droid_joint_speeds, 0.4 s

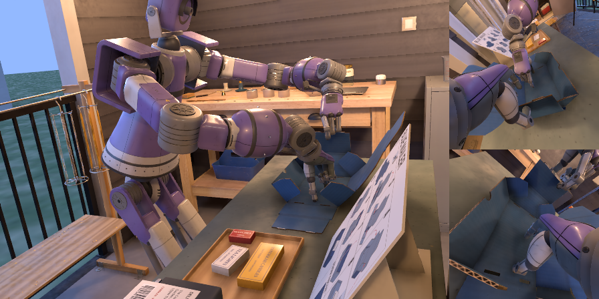R joints 88 38 -84 84 92 -46 -43, 534 -71 17, 11 -2 -99, 20 98 0, 45, tips 14 5 125, 15 87 125, 6 44 73, -10 41 64. L joints 87 39 -65 86 97 -66 -42, 530 81 122, 1 -7 -100, -18 98 -7, 29, tips 16 -16 107, 16 -77 107, 6 -44 74, -10 -40 66. Torso joints 468. Base. Camera 763 -1093 468, -43 86 -28, 90 41 -11

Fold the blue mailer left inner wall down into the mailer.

[0.00, 0.00, 0.00, 0.01, 0.00, 0.00, 0.01, 0.51, 0.000, 0.000, 0.000, 0.000, 0.000, 0.000, 0.000, 0.000, 0.000, 0.000, 0.000, 0.000, 0.04, 0.27, 0.11, 0.10, 0.11, -0.15, -0.26, 0.70, 0.000, 0.000, 0.000, 0.000, 0.000, 0.000, 0.000, 0.000, 0.000, 0.000, 0.000, 0.000, -0.001, 0.000, 0.000, 0.000]
